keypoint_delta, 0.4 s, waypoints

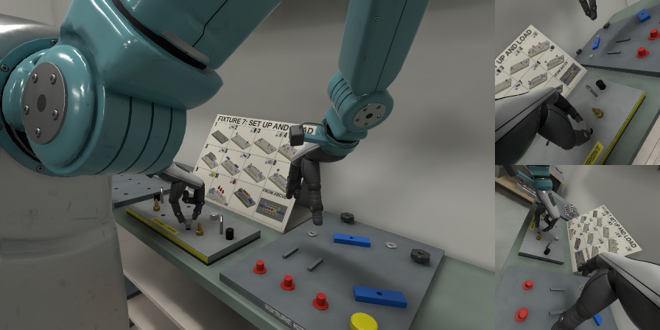R 111 200 489, 0 100 0, -21 0 98, 96, tips 15 -12 123, 21 106 124, 4 106 125. L -131 298 632, 0 100 0, -84 0 -54, 8, tips 15 -30 124, 15 -61 126, 6 -45 63. Base. Camera 355, 1 25 97, 100 -4 0

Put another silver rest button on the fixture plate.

R500500500 L500510500507500505493500496t501487496i502513495m500500500 B500500500
